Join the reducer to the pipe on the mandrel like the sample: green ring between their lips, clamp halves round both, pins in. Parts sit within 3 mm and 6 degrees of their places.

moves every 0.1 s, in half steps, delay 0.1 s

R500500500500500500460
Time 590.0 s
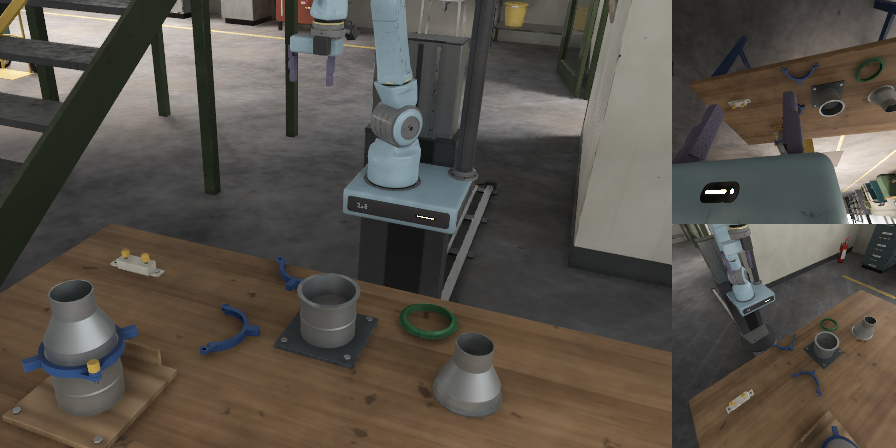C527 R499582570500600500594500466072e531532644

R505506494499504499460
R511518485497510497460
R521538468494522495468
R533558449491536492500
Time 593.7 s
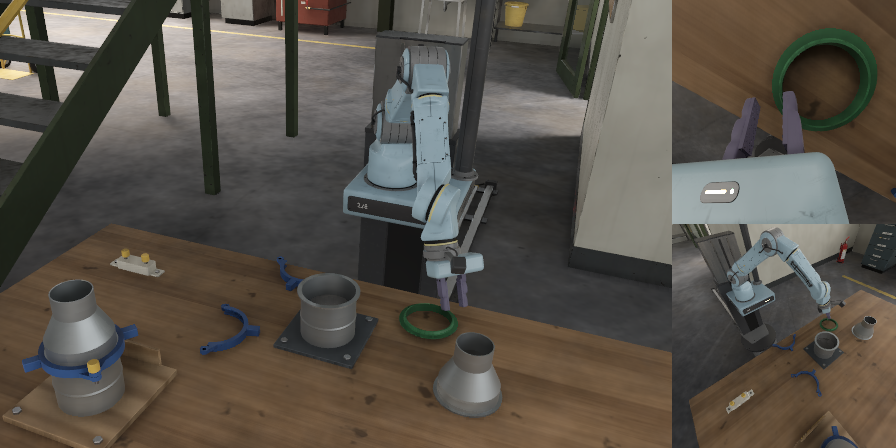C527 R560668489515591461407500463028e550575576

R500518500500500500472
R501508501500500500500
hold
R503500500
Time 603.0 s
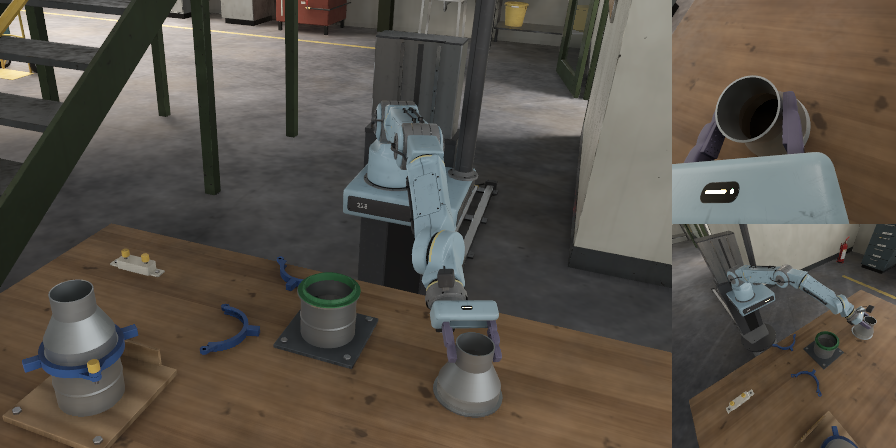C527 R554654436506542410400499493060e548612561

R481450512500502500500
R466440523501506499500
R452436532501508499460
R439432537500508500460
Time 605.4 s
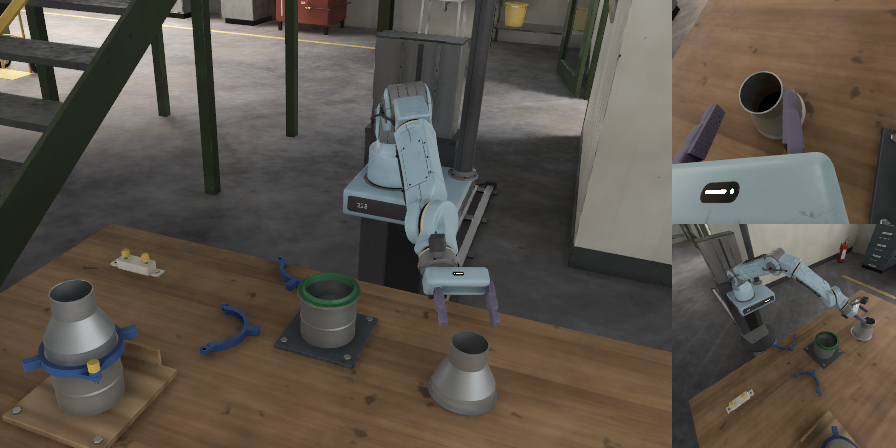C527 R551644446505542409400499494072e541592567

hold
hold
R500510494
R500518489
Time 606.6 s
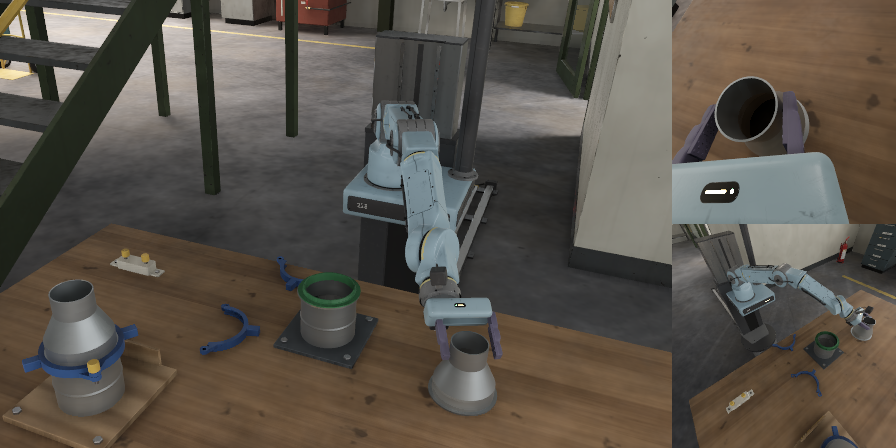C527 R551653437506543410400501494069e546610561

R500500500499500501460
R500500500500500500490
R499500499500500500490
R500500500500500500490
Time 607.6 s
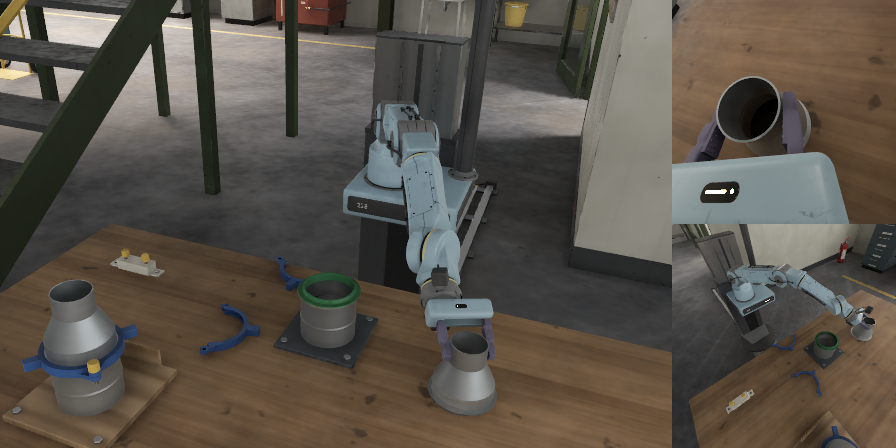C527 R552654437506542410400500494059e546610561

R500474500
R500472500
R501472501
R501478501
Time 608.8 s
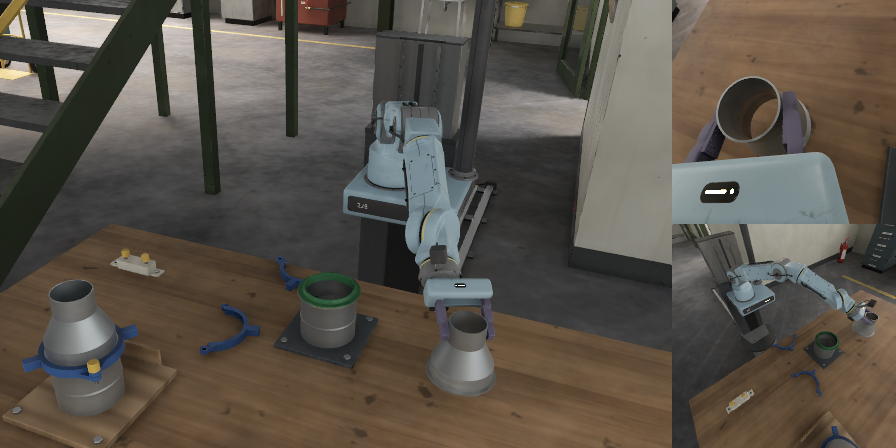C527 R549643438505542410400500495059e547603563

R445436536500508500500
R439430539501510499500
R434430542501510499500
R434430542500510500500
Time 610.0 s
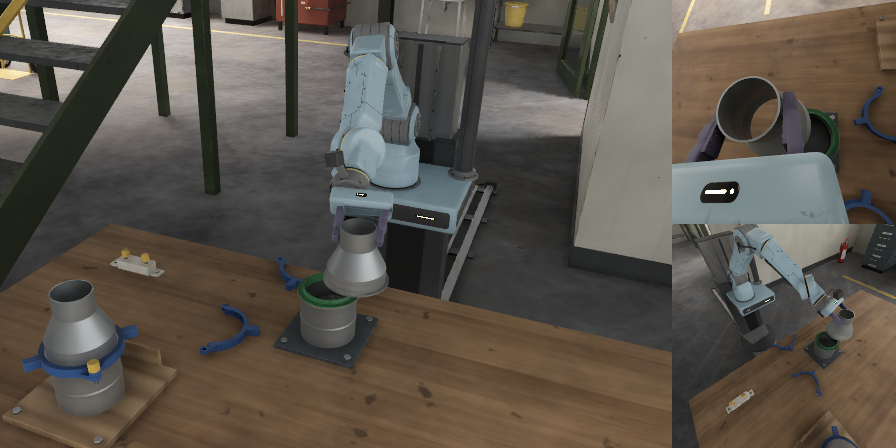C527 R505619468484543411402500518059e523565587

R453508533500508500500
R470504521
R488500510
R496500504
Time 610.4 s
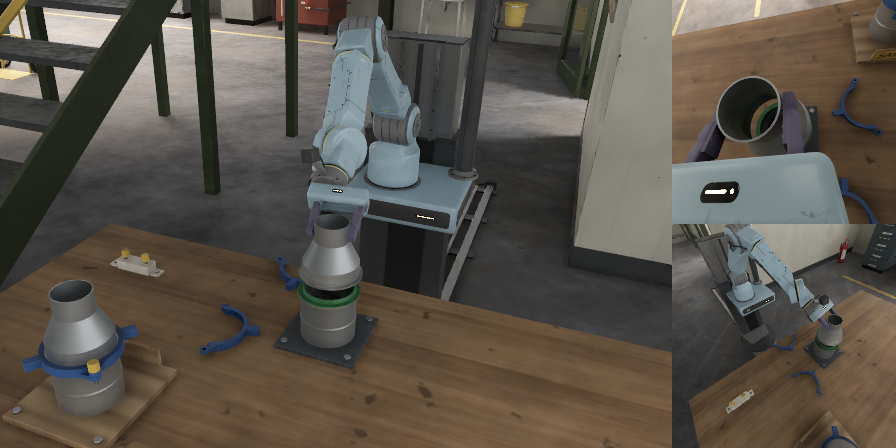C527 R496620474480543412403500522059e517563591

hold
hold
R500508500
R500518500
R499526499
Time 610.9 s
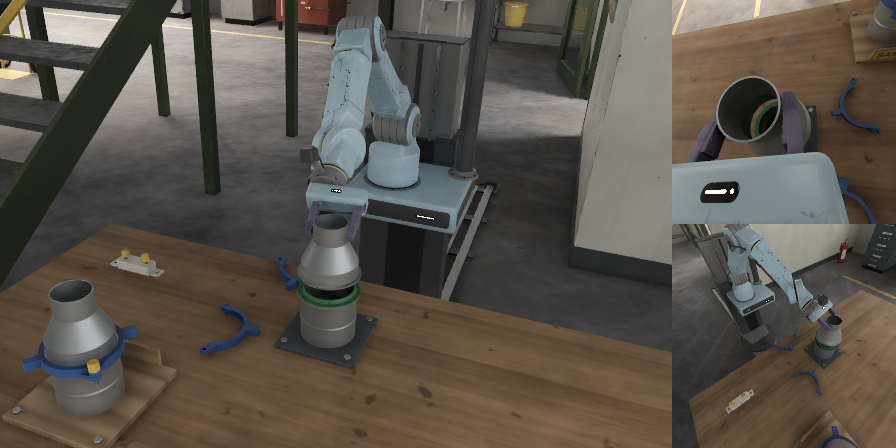C527 R496621475480543412403500522059e516563592

R500526500
R503526500
R500522500
R500516500
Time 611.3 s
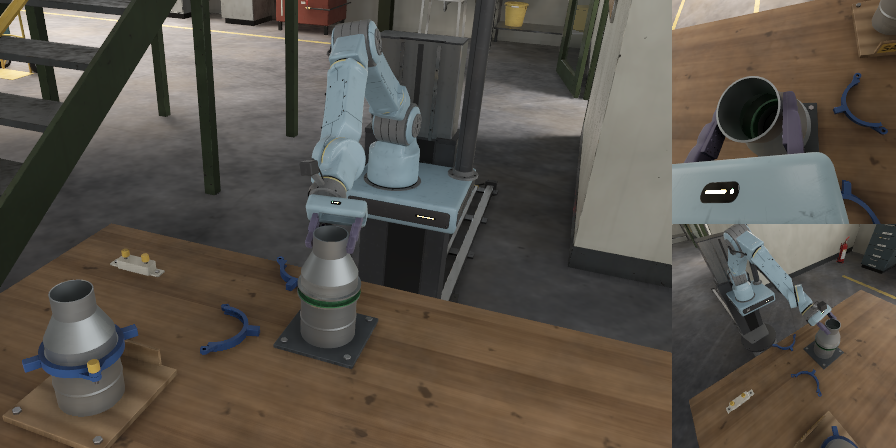C527 R496627474480543412403500522059e513565590

R500510500
hold
hold
R500504500501500501513
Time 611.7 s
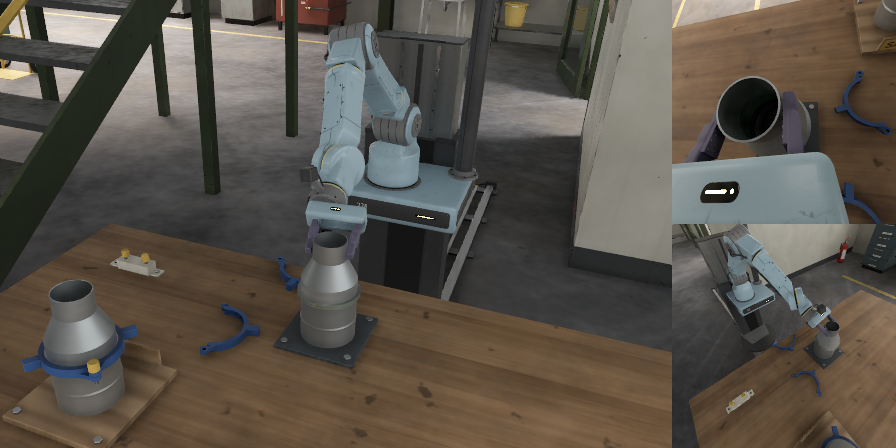C527 R495629474480542412403500522059e512567590

hold
hold
hold
hold
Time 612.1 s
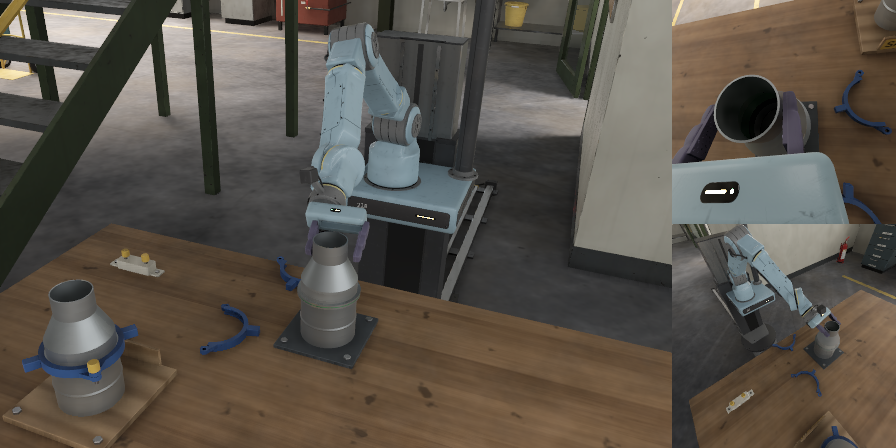C527 R495629474480543412403500522072e512567589

R499498501
R499496504
R499490513
R500484524
R503476538e489470536
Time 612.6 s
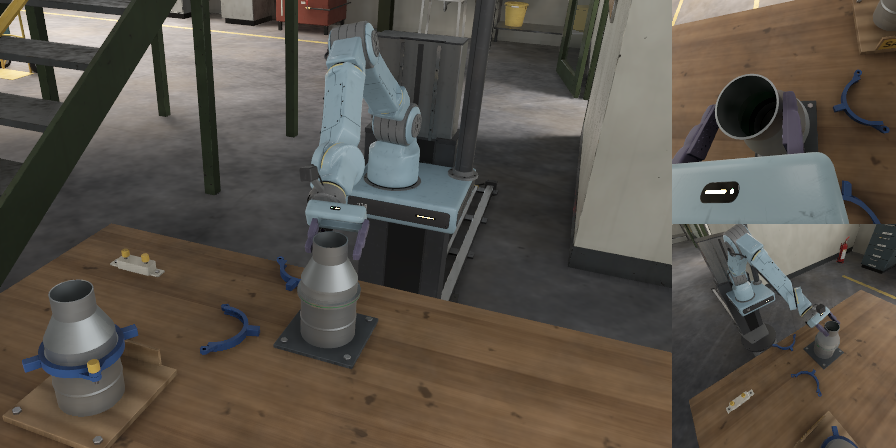C527 R495628475480543412403499522072e512566591

R505474551501500499460
R504490564506494500460
R502512569510486501460
R492542574516480501466
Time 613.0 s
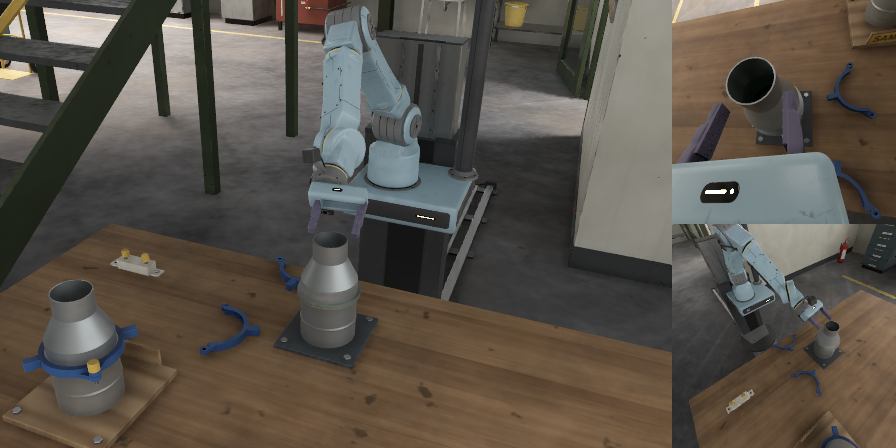C527 R496624486481544412402499520060e509558600

R486564577518476501500
R482574573521472501500
R476572559521472501500
R466566526520476499500
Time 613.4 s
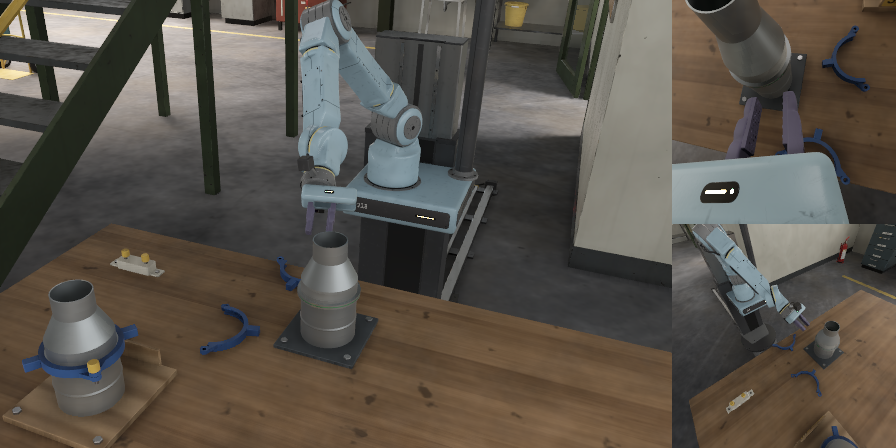C527 R494636502495555417400496503026e494559610

R453560489517478499500
R444556454516478501500
R436552436516480501500
R436548433516482501500
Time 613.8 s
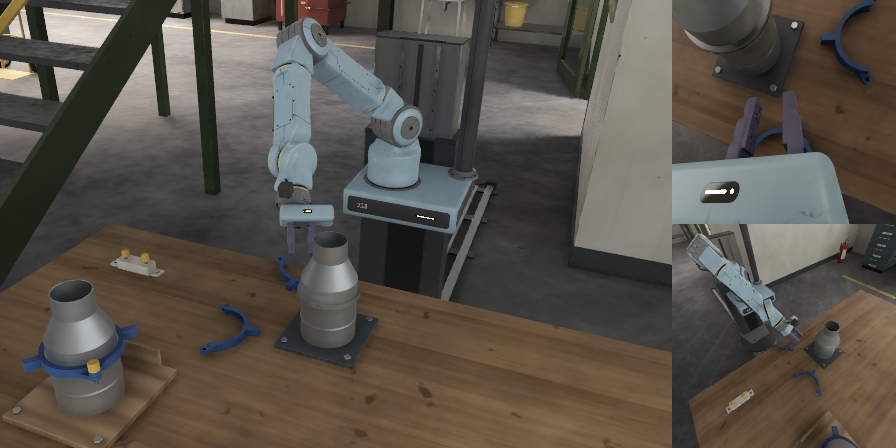C527 R485649502509565425401497485026e482572609

R442542439513484501500e483592444
R445536447510486501500e493588445
R453532454510488501500e509578446
R460528458510490501500
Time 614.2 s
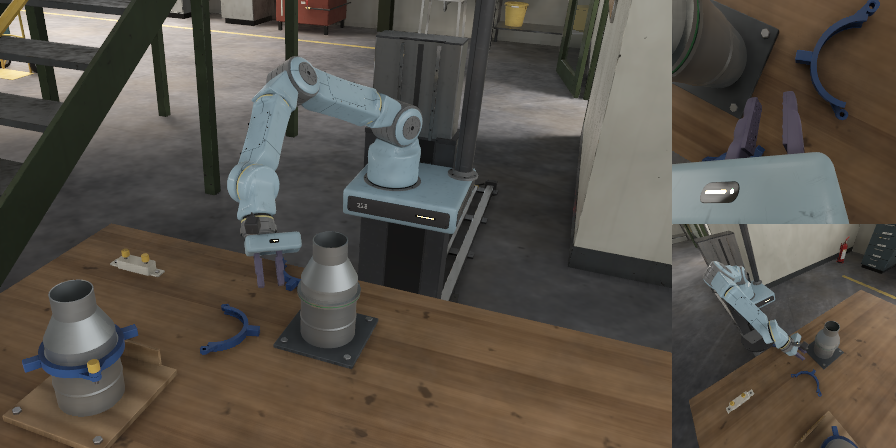C527 R472658488518573434404498473026e478591596

R466522466507492501500
R471518473504494501500
R482510484503496500500
hold
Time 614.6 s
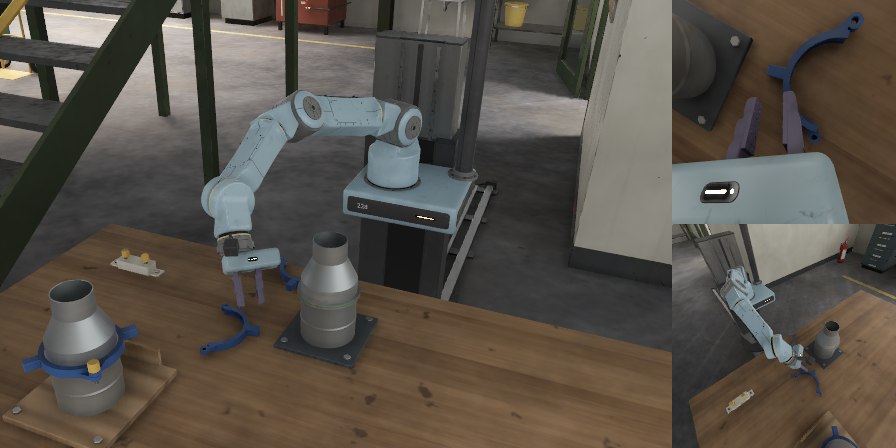C527 R464663480522576439406500466026e482607586

hold
hold
R501508499
R501516499499498501500
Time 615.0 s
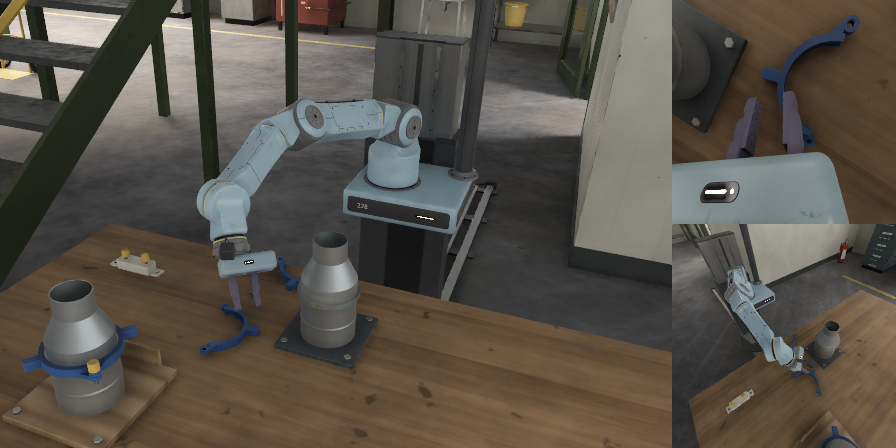C527 R463664480522577440406500465026e483610584

R501526499
R500530500
R500528500
R500518500500500500474
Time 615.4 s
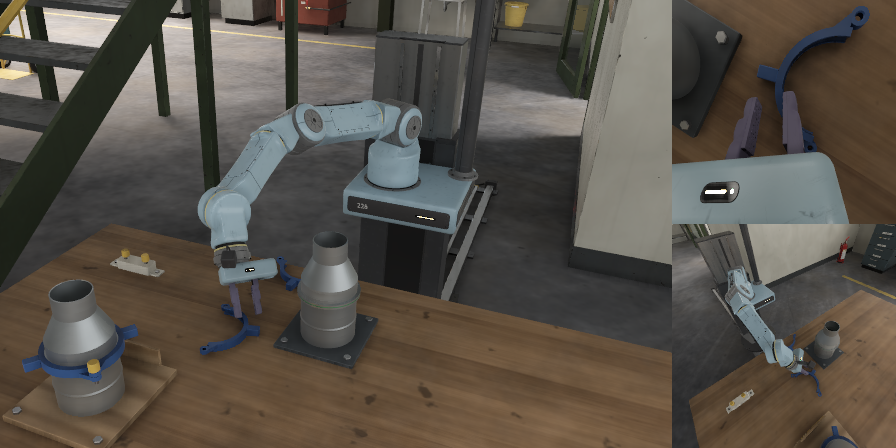C527 R464668479522576440407499464026e482612584

R500508500
R501502501
hold
hold
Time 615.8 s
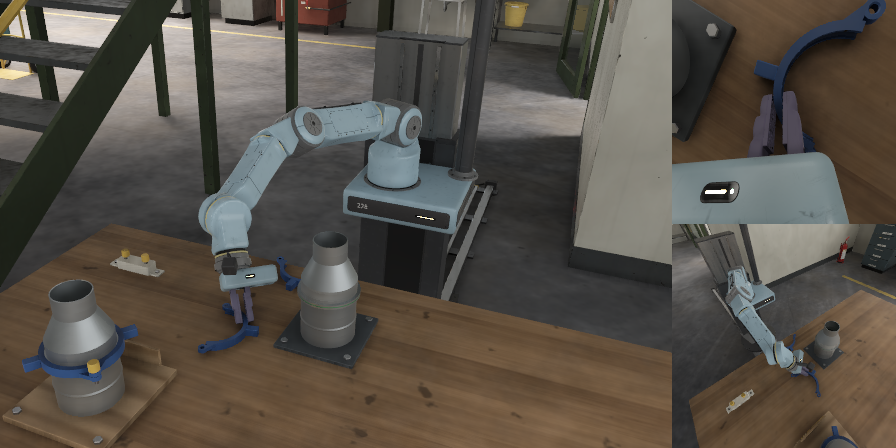C527 R464671479523576440407499464009e482613584

hold
R500492500
R501480501
R509462508
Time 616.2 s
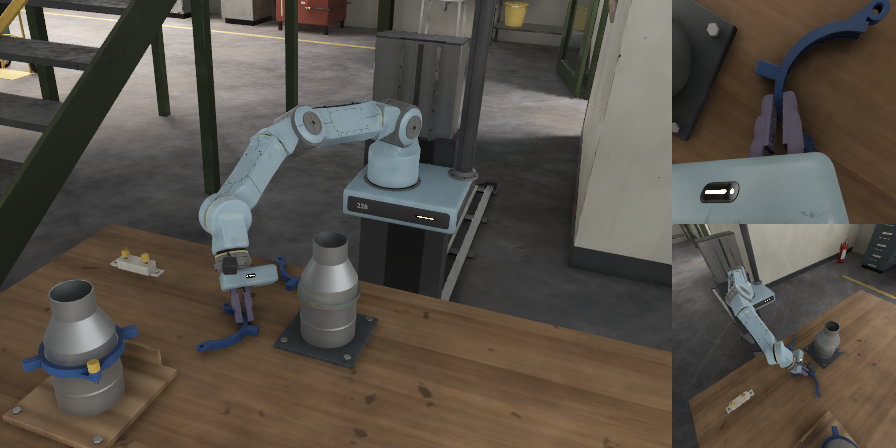C527 R464671480523576440407499464009e482613584

R515448519
R528436534500498500500
R542430549501496499500
R551428560501496499500
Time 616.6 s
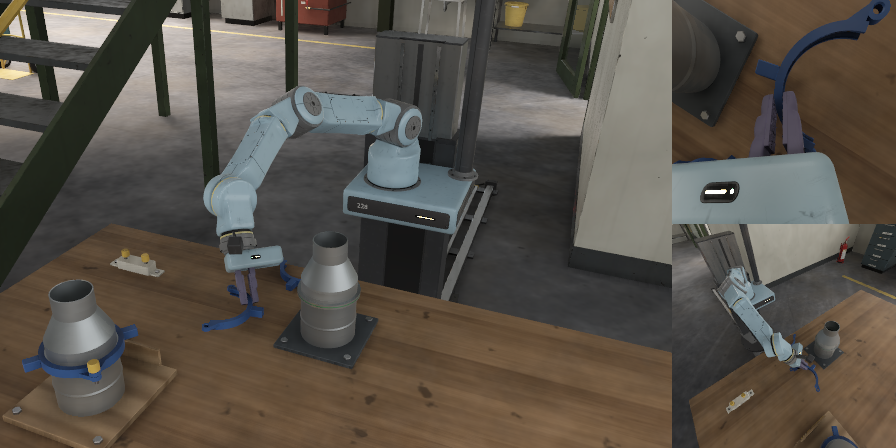C527 R467660484523576440407499464008e481600589

R552430564499496499500e499400567
R555430567500496500500e503406568
R555430567501496499500
R558430564501496499500
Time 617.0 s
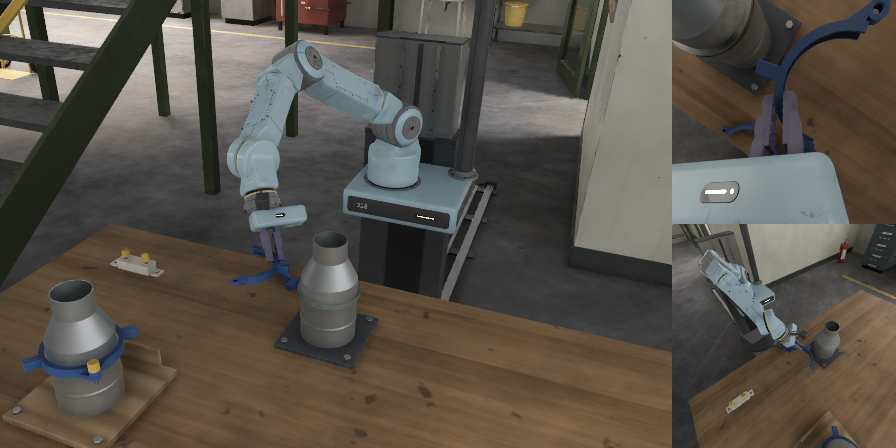C527 R478645497524576440408499462008e481578603

R561434561500496500500
R570446551500494500500
R582462540500492500500
R595478527501490499500
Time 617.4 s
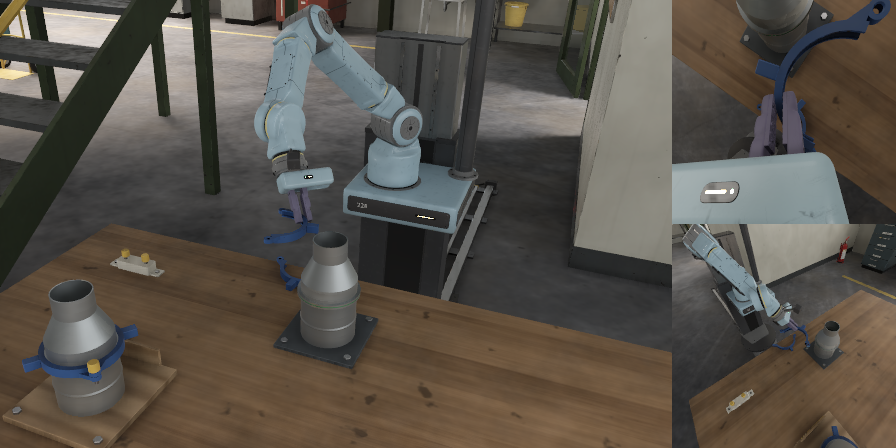C527 R492632510526576441409499459008e487561615

R607490517500490500500
R611498509500490500500e535478497
R612502508500490500500e535484491
R596516499500490500500e532494477
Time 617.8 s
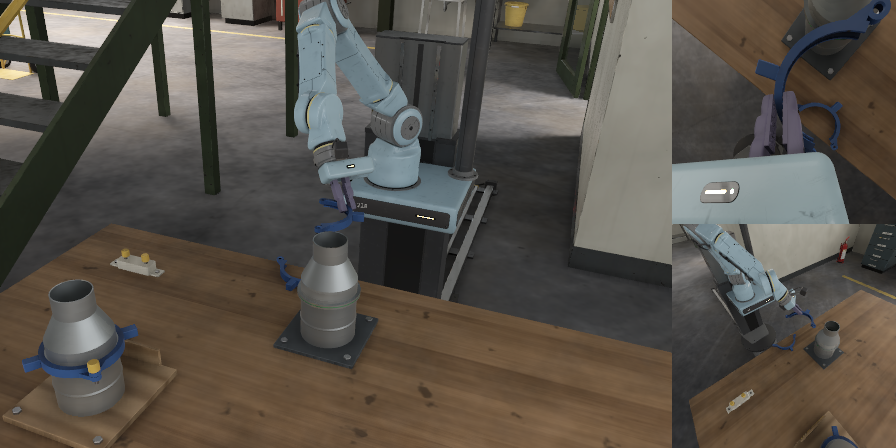C527 R514629515530577443412499453008e496554617

R580532481499492499500
R555554461500494497500
R537572447501494499500
R531582436500494500500
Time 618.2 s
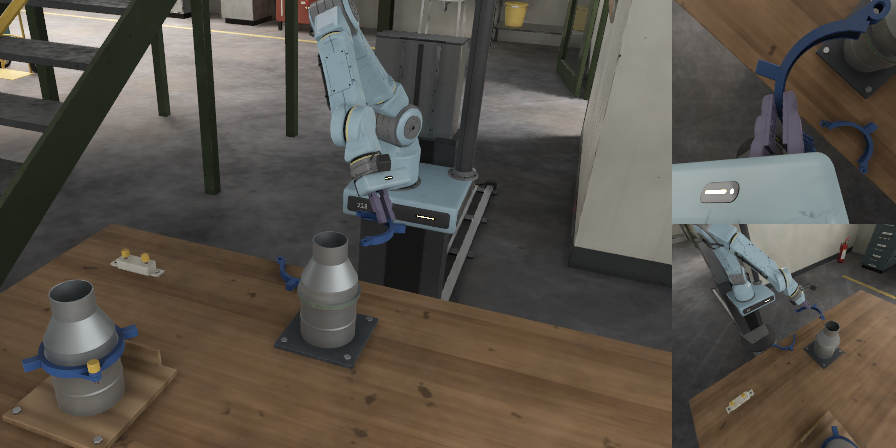C527 R531635511534576445415500448008e501556609

R527582435499496501500
R524584435
R521584435500496500500
R518576445
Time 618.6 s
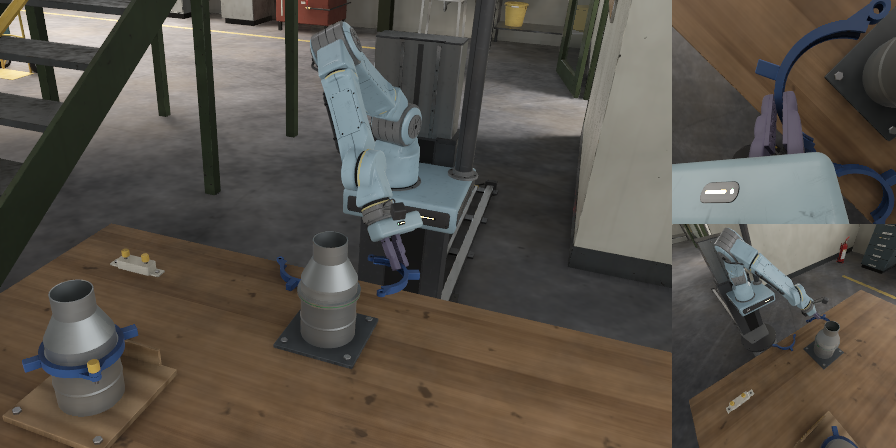C527 R537654498535577446417500445008e503570591

R512566457499498501500
R507548474
R504536487
R500522497
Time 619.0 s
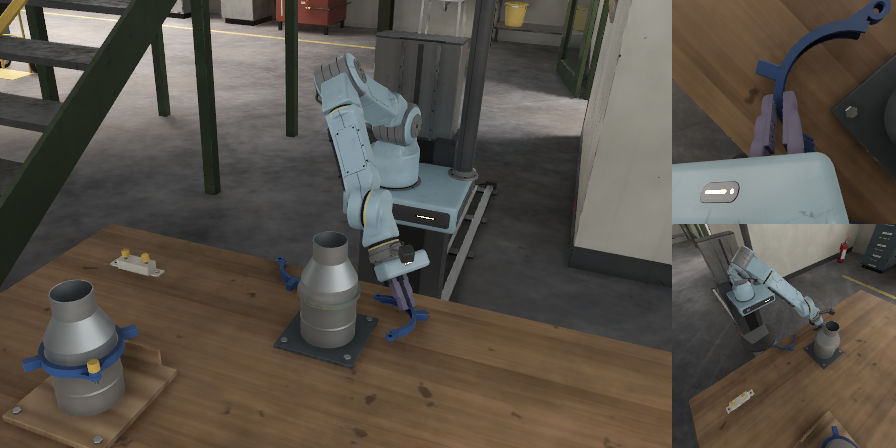C527 R541668488536577447418499443008e505583581

R500512500500500500514
R499504499
hold
hold
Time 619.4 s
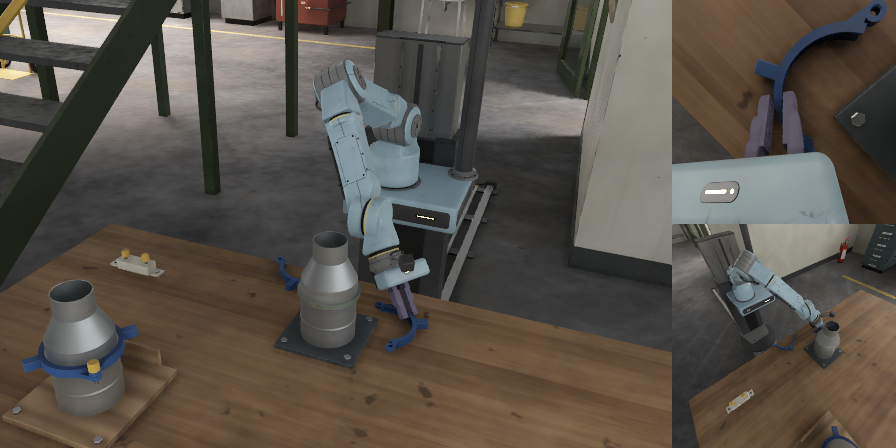C527 R541671487536577447418499443017e505586579

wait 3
R497498500
R497496500
R499486499
R499476499
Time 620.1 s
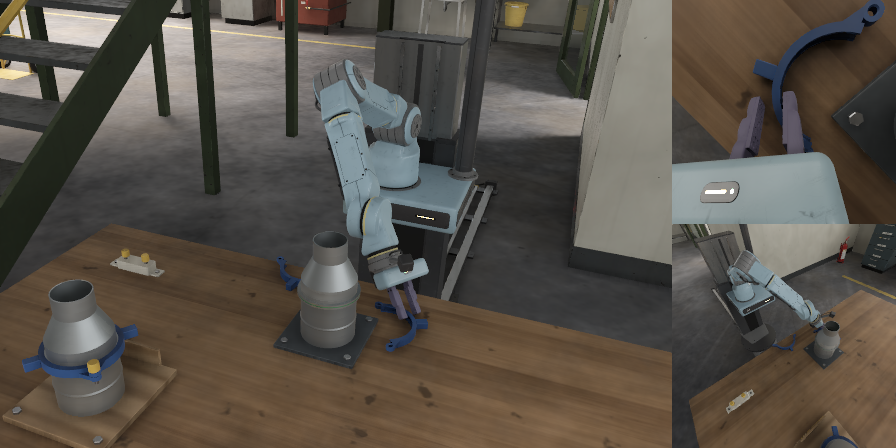C527 R540671487536577447418499443023e505586580

R500466500497504497500
R501460501493508496506
R502460504486518495500
R502468510478528491500
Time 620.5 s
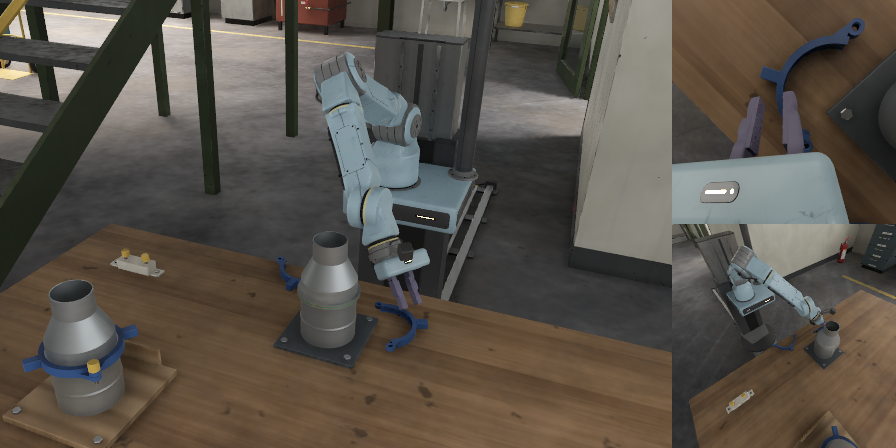C527 R540664487536575444416499446023e505581582

R501476514474534487500
R497482519471540487500e488482519
R492484520471544490500e506482511
R491484519473546491500e519484503
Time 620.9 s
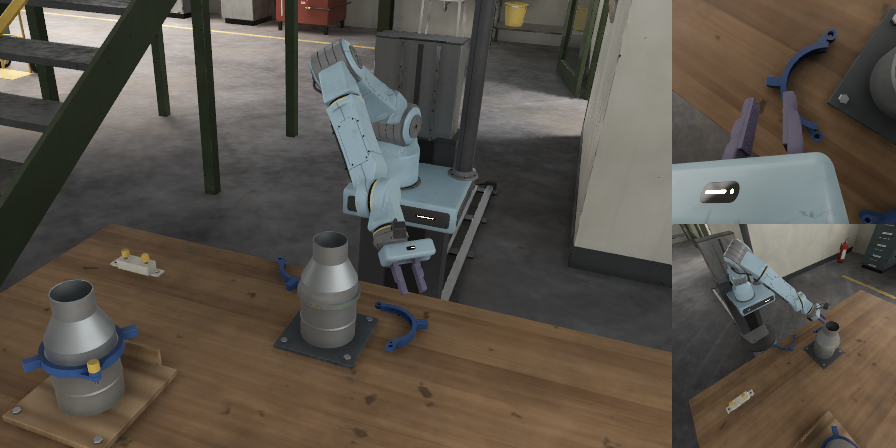C527 R540658490524560424405498468029e503576587

R488490510480550495500e543484488
R489498500489554500500e574484476
R493502496496556504500
R494504497500554506500
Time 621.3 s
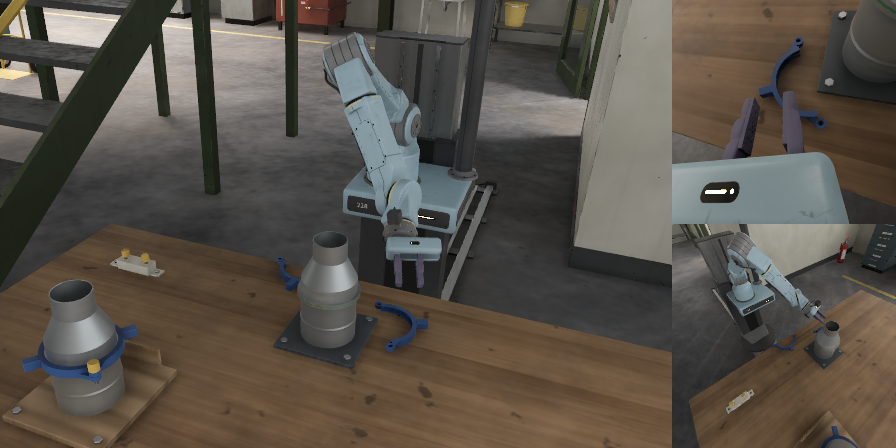C527 R538656493495548412400500505029e512572585

R497502500503556506500
R500504506504558504500
R503504506503558503500
R503506500503558500500
